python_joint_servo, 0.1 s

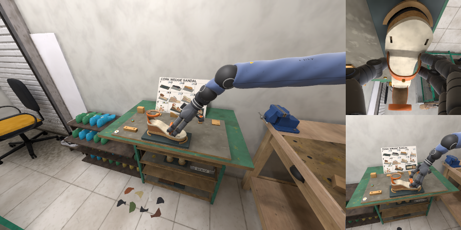R joints 128 54 -118 129 -43 12 18, 657 -110 97, 24 54 -81, -90 44 2, 59, tips 0 -40 176, 15 43 177, -15 40 178. Torso joints 514. Base. Head -9 30. Camera 141 -21 475, 86 -14 -50, -16 -99 0
arm.servo_j([2.234, 0.944, -2.057, 2.259, -0.747, 0.204, 0.313])
arm.gripper.move(0.059)
arm.move_thumb(0.000, -0.040, 0.176)
arm.move_index(0.015, 0.043, 0.177)
arm.move_middle(-0.015, 0.040, 0.178)
torso.move(0.514)
base.move(0.000, 0.000, 0.000)
head.move(-0.164, 0.519)

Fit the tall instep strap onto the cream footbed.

arm.servo_j([2.209, 0.935, -2.066, 2.258, -0.735, 0.178, 0.305])
arm.gripper.move(0.044)
arm.move_thumb(0.000, -0.010, 0.167)
arm.move_index(0.015, 0.016, 0.172)
arm.move_middle(-0.015, 0.015, 0.172)
torso.move(0.512)
head.move(-0.162, 0.521)
